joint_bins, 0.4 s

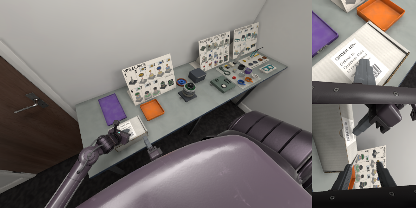R joints -23 21 -60 91 66 17 -69, 340 -99 984, 100 0 -8, 8 0 100, 50. L joints 13 27 -50 96 -25 -36 33, 460 -30 959, 43 -52 -74, -77 -63 0, 0. Torso joints 946. Base. Head -30 54. Camera 119 -37 1647, 51 -30 -81, -50 -87 0

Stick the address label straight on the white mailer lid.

129 128 128 128 127 127 128 116 119 131 122 131 142 130 120 0 128 128 128 128 128 128
